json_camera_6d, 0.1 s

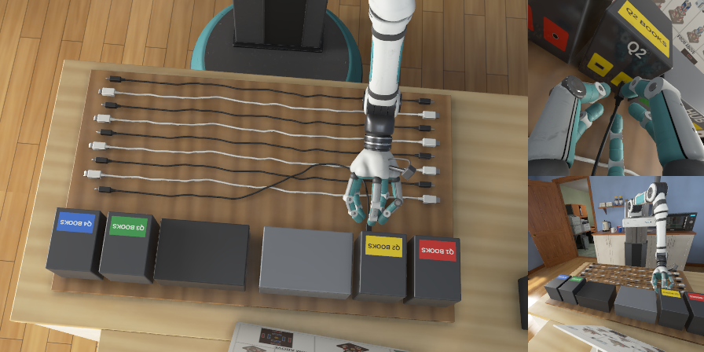R 232 88 1396, -7 98 19, -94 -13 32, 35, tips 0 -26 146, 24 -8 146, 15 21 146, -15 21 146, -24 -8 146. Base. Camera 1412, 0 -31 -95
{"arm": {"position": [0.232, 0.088, 1.396], "rotation": [-0.339, 0.160, -0.927, -0.938, -0.129, 0.321], "gripper": 0.035, "thumb": [0.000, -0.026, 0.146], "index": [0.024, -0.008, 0.146], "middle": [0.015, 0.021, 0.146], "ring": [-0.015, 0.021, 0.146], "little": [-0.024, -0.008, 0.146]}, "base": [0.000, 0.000, 0.000]}

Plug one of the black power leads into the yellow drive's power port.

{"arm": {"position": [0.232, 0.089, 1.396], "rotation": [-0.339, 0.161, -0.927, -0.938, -0.129, 0.321], "gripper": 0.032, "thumb": [0.000, -0.023, 0.146], "index": [0.021, -0.007, 0.146], "middle": [0.013, 0.018, 0.146], "ring": [-0.013, 0.019, 0.146], "little": [-0.022, -0.007, 0.146]}, "base": [0.000, 0.000, 0.000]}
